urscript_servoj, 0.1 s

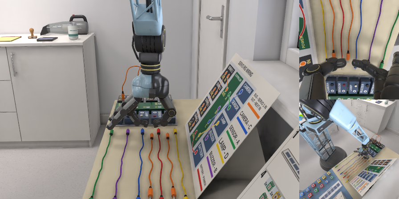R joints 28 65 37 111 105 -34 81, 639 23 46, -2 0 -100, -94 33 2, 13, tips 0 -19 158, 30 124 157, 0 17 160, -30 125 156. Torso joints 580. Base. Camera 339 -862 463, 30 89 -33, 95 -33 -2
servoj([0.4853, 1.1367, 0.6417, 1.9347, 1.8413, -0.6016, 1.4142])
rq_move(232)
set_thumb([0.000, -0.019, 0.158])
set_index([0.030, 0.124, 0.157])
set_middle([0.000, 0.017, 0.160])
set_ring([-0.030, 0.125, 0.156])
set_torso([0.580])
set_base([0.000, 0.000, 0.0000])

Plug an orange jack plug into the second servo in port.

servoj([0.4693, 1.1683, 0.6182, 1.9140, 1.8149, -0.5849, 1.4305])
rq_move(233)
set_index([0.030, 0.125, 0.158])
set_ring([-0.030, 0.125, 0.157])
